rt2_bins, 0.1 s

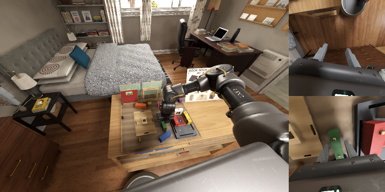R 439 -249 46, 0 0 -100, -5 -100 0, 48. L 420 360 462, 0 0 -100, -90 44 0, 59. Base. Head -15 47. Camera 128 -21 718, 66 -18 -73, -26 -96 0

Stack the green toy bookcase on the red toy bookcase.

0 128 128 128 128 128 128 144 128 128 128 128 128 128 118 128 128 128 128 128
